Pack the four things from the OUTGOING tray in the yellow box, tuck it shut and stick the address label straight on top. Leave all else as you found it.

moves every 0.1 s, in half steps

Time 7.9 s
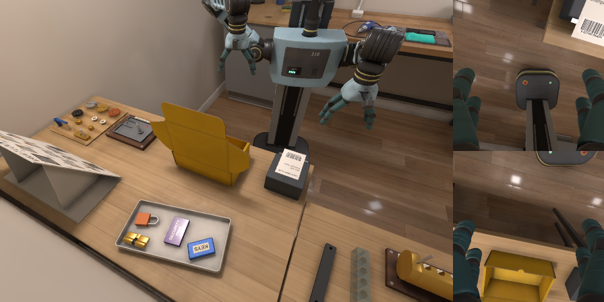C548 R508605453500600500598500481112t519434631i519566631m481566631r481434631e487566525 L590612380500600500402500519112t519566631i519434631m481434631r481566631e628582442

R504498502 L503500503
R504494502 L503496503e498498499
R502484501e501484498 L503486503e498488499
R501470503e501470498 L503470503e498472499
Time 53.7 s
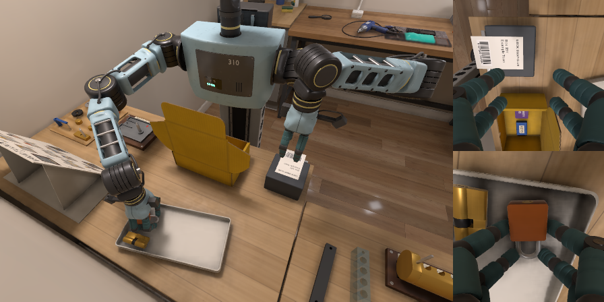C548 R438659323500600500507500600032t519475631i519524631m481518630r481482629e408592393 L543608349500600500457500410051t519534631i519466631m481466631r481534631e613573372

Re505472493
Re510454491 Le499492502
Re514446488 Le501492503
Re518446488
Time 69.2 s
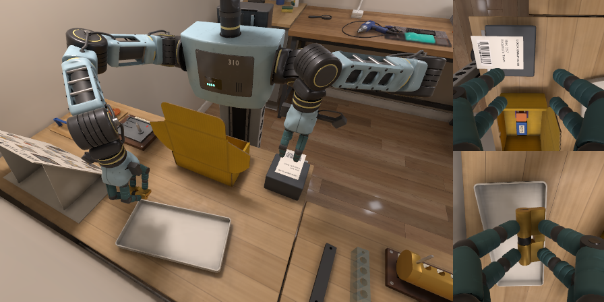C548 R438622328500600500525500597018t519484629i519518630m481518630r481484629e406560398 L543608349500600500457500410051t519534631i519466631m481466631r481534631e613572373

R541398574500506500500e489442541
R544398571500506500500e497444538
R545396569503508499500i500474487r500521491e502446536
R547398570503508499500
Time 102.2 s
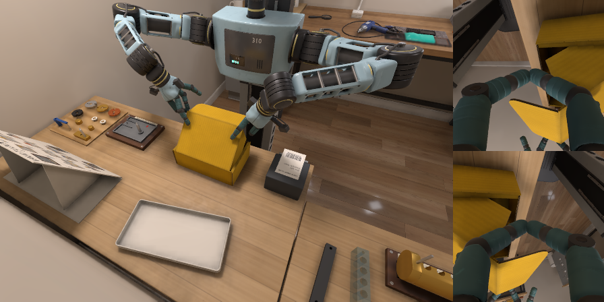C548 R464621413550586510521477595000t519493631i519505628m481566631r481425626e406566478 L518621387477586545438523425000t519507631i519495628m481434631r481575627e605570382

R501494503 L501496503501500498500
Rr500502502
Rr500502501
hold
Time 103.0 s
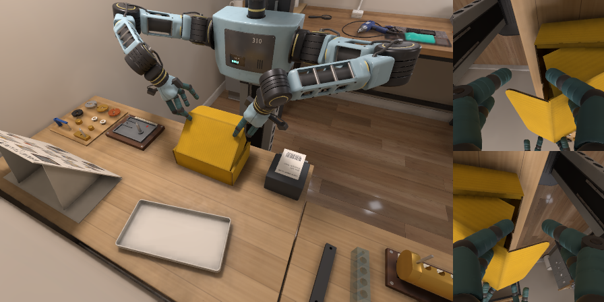C548 R462620412547587512515478596037t519473632i519526631m481543633r481455632e407566476 L517620386482589542441524423048t519532632i519468632m481453632r481554632e602568381

R466486473489464511500r500525497 L482490490488494478500t500518499r500481498
R462486467486458512500 L484488491488494478500r500485497
R464488461486458512500r500502500 L486490492488494478500r500495499
R473496450485458511500r500496501 L488490493490494478500r500502501
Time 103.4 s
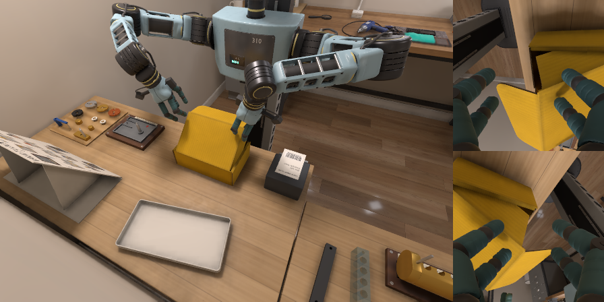C548 R456618405538591516491486599051t519466631i519534631m481535631r481471630e409565470 L514619384493593535448527419071t519544631i519456631m481456631r481540630e594563380

R481506436485458511500r500494502e534490434 L488488497490494478500r500505501
R489514424484458513500r500496501e543492425 L487488505489494480500
R492516416484458513500e548498422 L484488513487494479500
R493518414484458513500 L471488523487494479500
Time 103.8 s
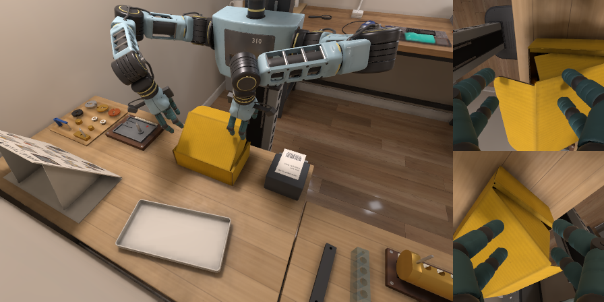C548 R453620391528595517466493594051t519466631i519534631m481535631r481466631e416564458 L512617384505596528455527415072t519544631i519456631m481456631r481543631e586559380

R494520415484458513500 L455488531489496480500
R499524419484458513500 L440490535493498486500
R506530424484458513500 L433494537
R519536430482458512500 L433498537
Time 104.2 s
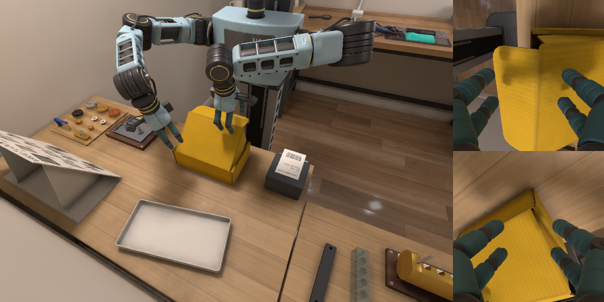C548 R452624378518597515446497584051t519466631i519534631m481535631r481466631e426566445 L502615389512596524458527413072t519544631i519456631m481456631r481544631e572555381

R532542435482458512500 L435500536
R538548440484458513500 L441500532
R539550443484458513500 L452500527499498502500
R542556451485458511500 L471508523489498506500
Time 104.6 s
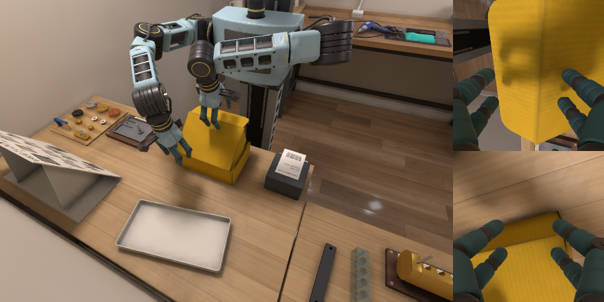C548 R458633365507599509423500564051t519466631i519534631m481535631r481466631e436571436 L491616395512596524458527413072t519544631i519456631m481456631r481544631e561555383

R547560461483458510500 L488518519478500510500e500480511
R551566482485462511500 L499524513470500515500
R549566501485468509500 L503526508466500518500
R537550515491480505500 L503528503466500518500
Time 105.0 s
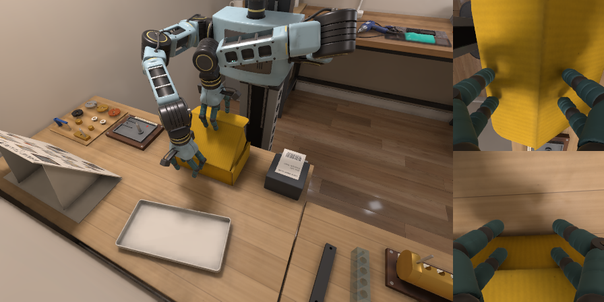C548 R467645362500600501411499545051t519466631i519534631m481535631r481466631e441576432 L490620396503600506457506410072t519544631i519456631m481456631r481544631e562551385

R521530517 L500530500467500517500
R508512512 L497532497470500514500
L495534491476500511500
L493532486484500508500
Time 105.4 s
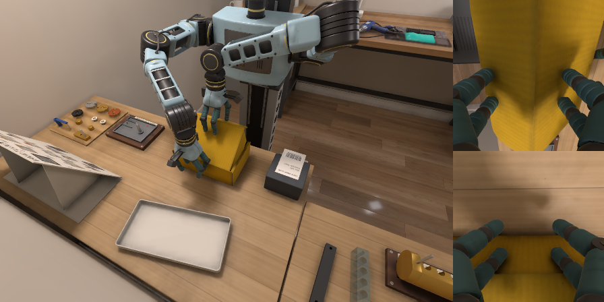C548 R468648363500600500410500544051t519466631i519534631m481535631r481466631e440576433 L489625395496599490457489410073t519544631i519455631m481456631r481544631e563548386

Rm500499500 L491530479494500504500i500501500
L489524476503500499500
L487522473506500496500
L494524489495500502500i500502500
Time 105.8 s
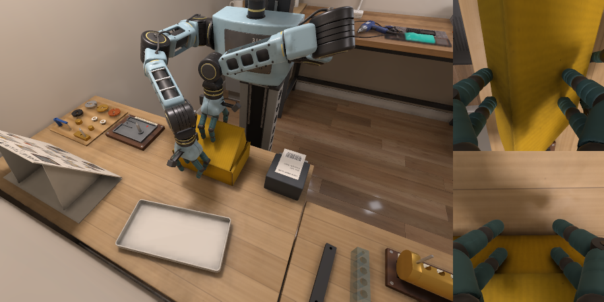C548 R468648363500600501410500544051t519466631i519534631m481535631r481466631e440576433 L487630391496599490457489410074t519544631i519454631m481454631r481544631e561551385

L502530505481500509500i500503500
L508530516476500511500m500503501
L510528517478500510500i500504500
Rm500499499r500499500 L505518513i500504500m500504501
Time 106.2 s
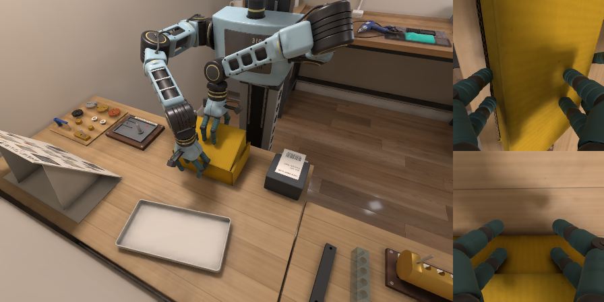C548 R468648363500600500410500544051t519466631i519534631m481534631r481466631e440576433 L488635392490597477458475413075t519545631i519455631m481454631r481545631e560549387

L503510508494500504500i500504500
Lt500497500i500506500m500505500r500494500
Lt500493500i500509500m500508500r500488500
hold
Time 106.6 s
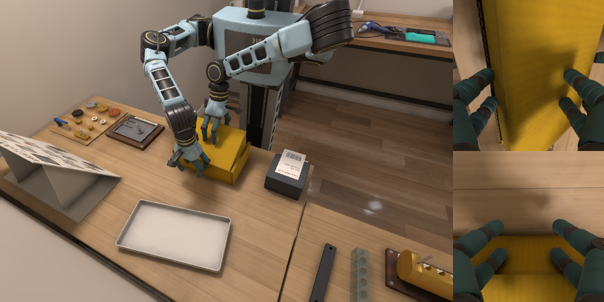C548 R468648363500600501410500544051t519466631i519534631m481534630r481466631e440576433 L488636393488596475459473413072t519545631i519457631m481456631r481544631e560548387

Lt500493500r500490500
Rm500500501
Lt500495500
Li500505500m500504500r500492500
L503500503503500497500t500498500i500502500m500502500r500496500
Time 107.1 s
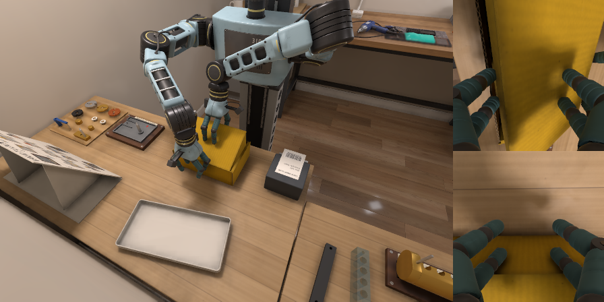C548 R468648363500600500410500544051t519466631i519534631m481534631r481466631e440576433 L488636393488596475459472413069t519544631i519458631m481458631r481544631e560548387

L504502506509500495500t500501500i500499500m500499500r500501500
L505504509516500492500t500502500i500498500m500498500r500502500
L505508509526500489500t500503500i500496500m500496500r500503500
L503514503530500486500t500503500i500494500m500495500r500503500
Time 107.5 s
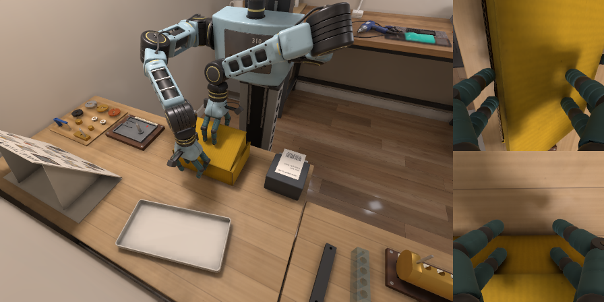C548 R468648364500600500410500544051t519466631i519534631m481534631r481466631e440576433 L488636394492598482458481411076t519548631i519456631m481456631r481548630e560550386

L500518496530500485500t500503501r500503501
L496518490527500487500r500502501
L493516486519500491500
Rr500500499 L495514487
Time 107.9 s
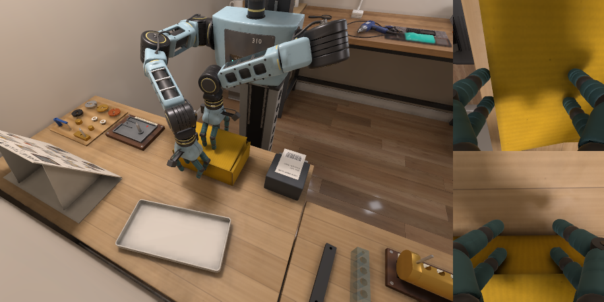C548 R468648363500600500410500544051t519466631i519534631m481534631r481466631e440576433 L488639392499600498457497410083t519550631i519451631m481452631r481550631e559557383

Rm500499499 L497510492t500501500i500501500
Lt500497500i500508500m500507500r500494500
L499506497t500495500i500512501m500511501r500490501
hold
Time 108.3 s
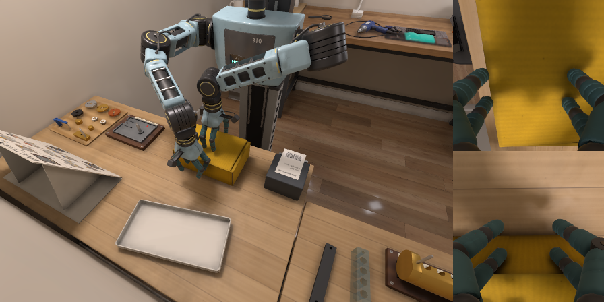C548 R468648364500600500410500544051t519466631i519534631m481533631r481466630e440576433 L487640391500600498457498410083t519549631i519450631m481450631r481548631e558558383

Rr500500501
L500502500503500499500t500496500m500509500r500493500
Rm500501500 L501502503t500503499i500493499m500495499r500506499
Lt500504500i500491499m500492499r500507499
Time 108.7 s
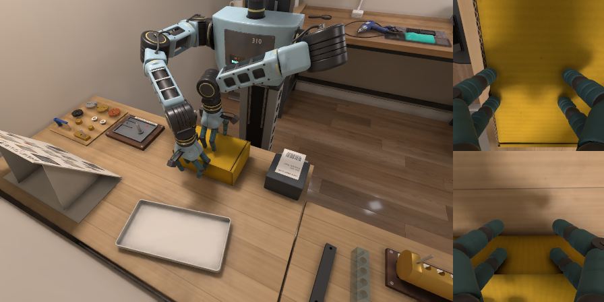C548 R468648363500600500410500544051t519466631i519534631m481533631r481466631e440576433 L487640391500600499457499410071t519545631i519458632m481457632r481544631e558558382

Rm500501501 Lm500490499r500508499
Lt500502500i500496500m500496500r500507499
R501496503t500506500i500494500m500494501r500506500 L501498503t500494500i500507500m500507500r500495500
R496486498t500512500i500488500m500488500r500512500 L502486501499502502500t500488500i500513500m500512500r500487500e503490503
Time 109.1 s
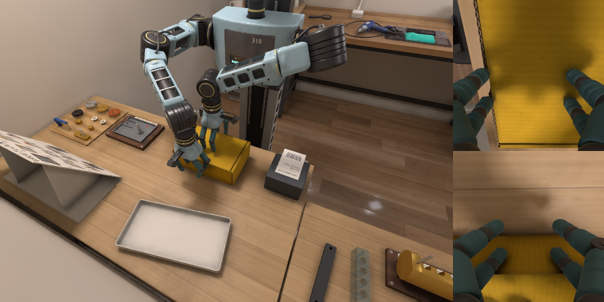C548 R468648363500600500410500544050t519467631i519533631m481534631r481467631e440576433 L487640391500600499457499410080t519548631i519451631m481451631r481550631e558558383

R492470494500502500500t500512500i500488500m500488500r500512500 L504468500497504503500t500488500m500512500
R484450491499508502500t500512500i500487500m500487500r500513500 L512442492487506510500t500488500i500512500m500512500r500487500
R476436494499518502500t500511500i500488500m500487500r500512500 L523428481479510515500t500488500i500512500m500512500r500488500
R466440499500528500500t500507498i500489497m500489497r500511497 L539432460472512521500t500488500i500512500m500512500r500488500
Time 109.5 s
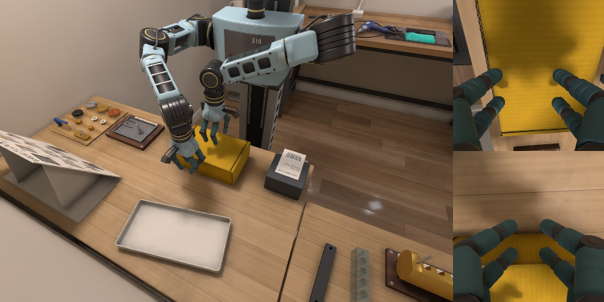C548 R465640362500600500412499548020t519482631i519518631m481519632r481481631e440573433 L489632389495600493454491412050t519532631i519466631m481465631r481535631e564552384

R459450504498536499500t500504500i500495500m500495500r500505500 L553450442467514521500t500495500i500511500m500512500r500488500
R451464508500542500500t500507498i500489496m500489496r500511496 L563468429467514523500t500495500i500505500m500505500r500495500
R449472509500544500500t500514494i500479490m500478490r500521490 L569480423465516522500i500504500m500505500r500495500
R447480512500544500500t500502500i500496499m500496499r500504499 L572484422464516524500t500490497i500513496m500513496r500487496e617506510
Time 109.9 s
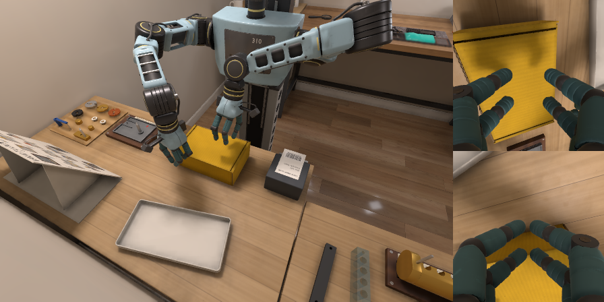C548 R457633362500600500426500568000t519492629i519506628m481506628r481493628e436570436 L498625377479594474450466420033t519524631i519475631m481475631r481525631e582548385

R447480517500542500500t500495502i500507503m500507503r500493503 L572486422464514524500t500499500i500502500m500502500r500498500e618522513
R448480521500542500500t500495503r500493503 L569488423464514524500e626554510
R449478524500544500500 L569492423465514522500e629590509
R452476526500544500500i500503501 L566504426467514523500e621610516
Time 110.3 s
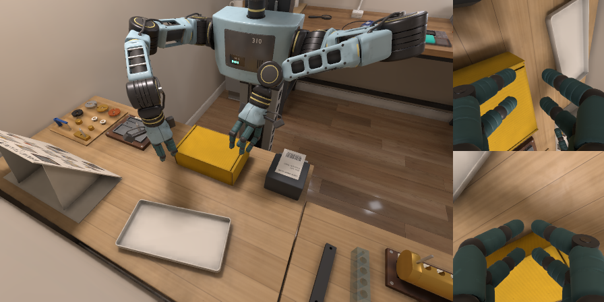C548 R448629366500600500447501585008t519487631i519511630m481512631r481488630e431568440 L511622362462582457450443435028t519522631i519478631m481478631r481522631e605557387

R453474528500544500500 L559516432467512521500e604602526
R456474532502542501500e478478527 L544524453473510517500e575584527
R456472533500542500500 L528526475479508513500e545562521
R455474535500542500500 L513518490e520536510
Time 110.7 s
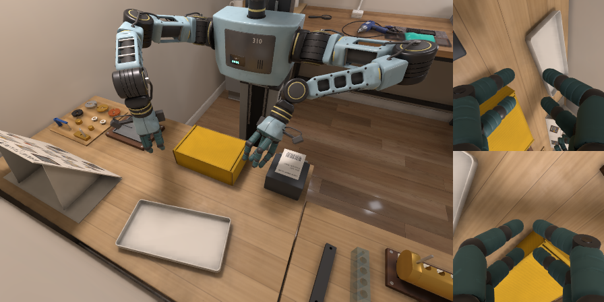C548 R440625370500600500472500596009t519487631i519512631m481513631r481487631e426563446 L519626352450569448453428450029t519523631i519477631m481477631r481523631e621573391

R453476534500542500500
R453476534502544501500 L500502500498500499500
R454476533502544501500
R456476533500544500500
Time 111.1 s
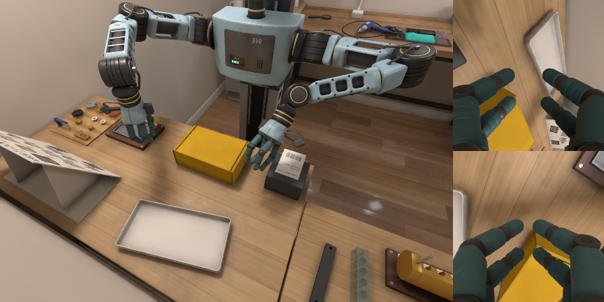C548 R431620376500600500498500600009t519487631i519513631m481513631r481487631e421561452 L519627351449567447453426452029t519523631i519477631m481477631r481523631e622575392

R456478533500542500500
R455478535500542500500
R457478536500542500500
R457478536500544500500
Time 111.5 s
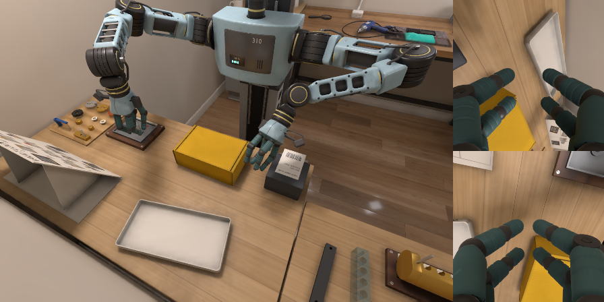C548 R423616382500600499525501597009t519487631i519513631m481513631r481487631e417559459 L520627351449567447453426452029t519523631i519477631m481477631r481523631e622575392

R459478537500544500500
R458480539500542500500
R458486539500542500500
R461498536500542500500
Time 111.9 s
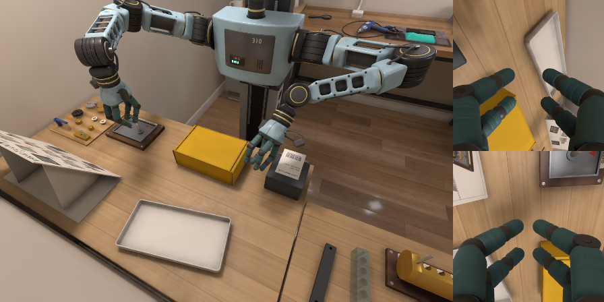C548 R416613388500600499550501587009t519487631i519513631m481513631r481487631e413558466 L520627351449567447453426452029t519523631i519477631m481477631r481523631e622575392

R467508532503540499500e491498522
R477514523503532499500
R487514514500522500500
R495510507
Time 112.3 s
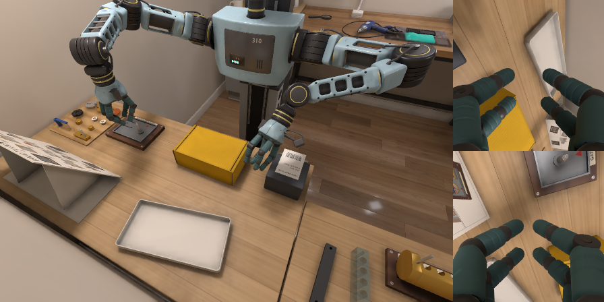C548 R411615392500600499567500574009t519487631i519513631m481513631r481487631e412558469 L519627351449567447453426452029t519523631i519477631m481477631r481523631e622575392

L501498503
hold
hold
hold
B497499504
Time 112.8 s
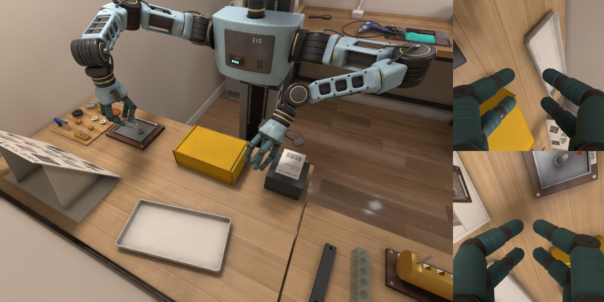C548 R411616392500600499568501573009t519487631i519513631m481513631r481487631e411558470 L519627351449567447453426452029t519523631i519477631m481477631r481523631e622575392

B487497517
B474493535
B463490551
B456487561
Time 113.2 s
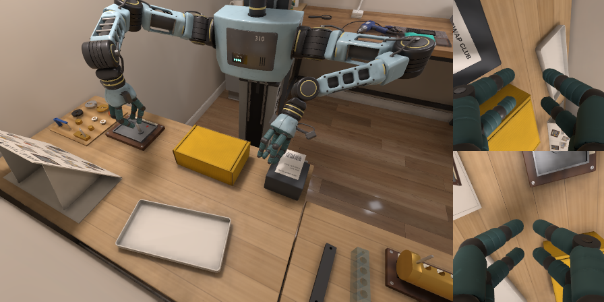C548 R421616391500600499561500579009t519487631i519513631m481513631r481487631e415558469 L533627360454568442458426447029t519523631i519477631m481477631r481523631e632575411

R501496507500502500500 B453487565
R497502501 B455487562
B462489552
B473492537
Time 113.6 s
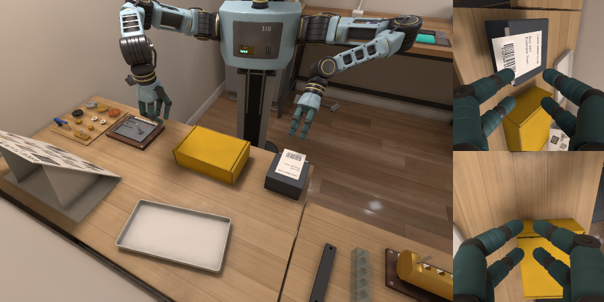C548 R443615393500600499546501589009t519487631i519513631m481513631r481487631e422558467 L559626383465567435468426441029t519523631i519477631m481477631r481523631e646575449

B487497519
hold
hold
hold
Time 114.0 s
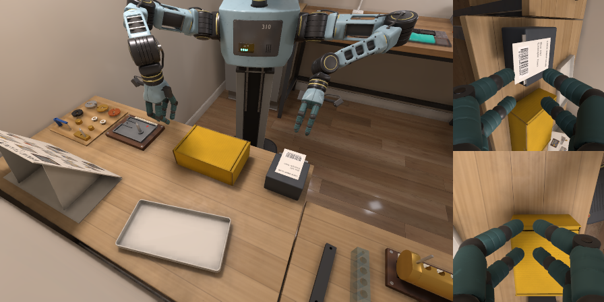C548 R446616393500600500544500590009t519487631i519513631m481513631r481487631e424558467 L562627386467567434470426440029t519523631i519477631m481477631r481523631e648574456

hold
hold
hold
hold
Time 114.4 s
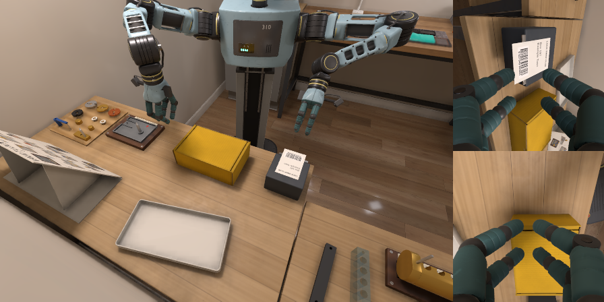C548 R446616394500600499544501590009t519487631i519513631m481513631r481487631e424558467 L562627387467567434470426440029t519523631i519477631m481477631r481523631e648575456

hold
hold
hold
Rt500503500i500499500m500498500r500502500 L498516499t500498500i500502500m500502500r500498500
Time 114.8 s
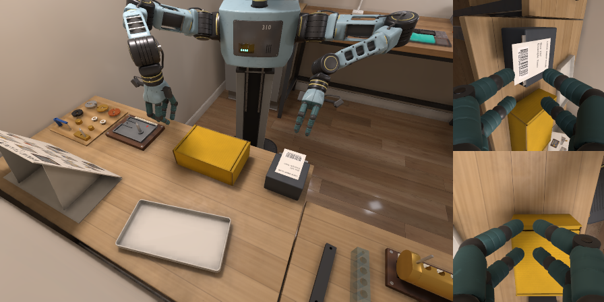C548 R446616393500600500544500590009t519487631i519513631m481513631r481487631e424558467 L562627386467567434470426440029t519523631i519477631m481477631r481523631e648575456

Rt500503499i500497499m500496499r500503499 L495536491t500496499i500505499m500505499r500496499
Rt500509496i500487495m500486494r500513495 L489564480t500499500i500501500m500501500r500499500
Rt500503499i500496499m500496499r500504499 L485578470r500499500
Rt500507497i500490496m500490496r500510496 L481568464m500499500
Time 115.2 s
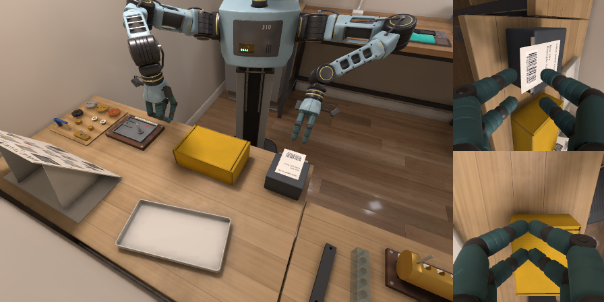C548 R446616393500600500544500590000t519493629i519506629m481506629r481493629e424558467 L561636383467567434470426440025t519521631i519480631m481479631r481521631e645577451

Rt500498501i500502501m500501501r500499501 L480544461e468522458
Rt500497502i500504502m500504502r500497502 L483520469e476514470
Ri500504502 L488506478e483506480
L492500488
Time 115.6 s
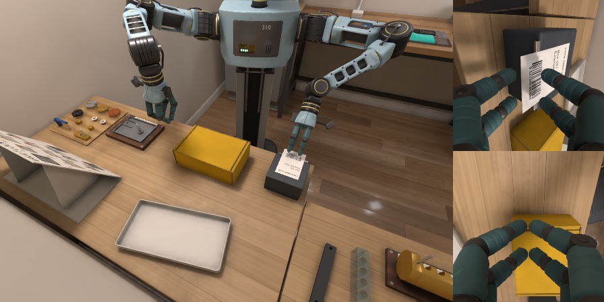C548 R446616393500600500544500590002t519490631i519509630m481509631r481491631e424558467 L557642377467567434470426440026t519521631i519479631m481479631r481521631e640579445

hold
hold
hold
L502500501499498502500t500495500i500505500m500505500r500496500
hold
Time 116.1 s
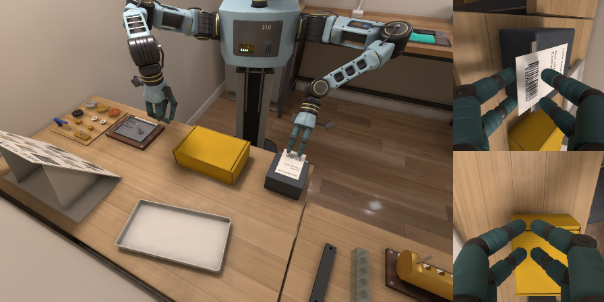C548 R446616393500600500544500590004t519490631i519510631m481510631r481490631e424558467 L557642376467567434470426440025t519520631i519480631m481480631r481520631e640579445

Lt500495500r500496500
L502498501t500495500i500505500m500505500r500496500
Lt500495500i500505500m500504500r500496500
Lt500495500m500505500r500496500
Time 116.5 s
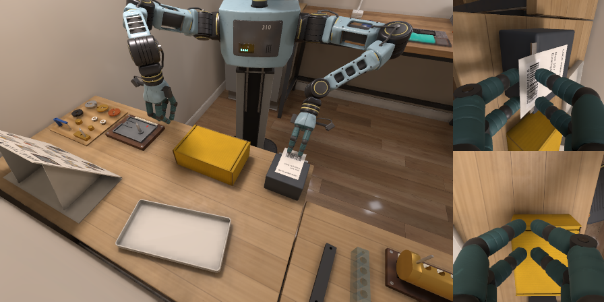C548 R446616393500600500544500590004t519490631i519510631m481510631r481490631e424558467 L557642376467567433471426440012t519513631i519486631m481486631r481515631e640579445

Lt500495500i500505500m500505500r500496500
Lt500495500i500505500m500505500r500496500
Lt500495500i500505500m500505500r500496500
Lt500495500i500505500m500505500r500496500
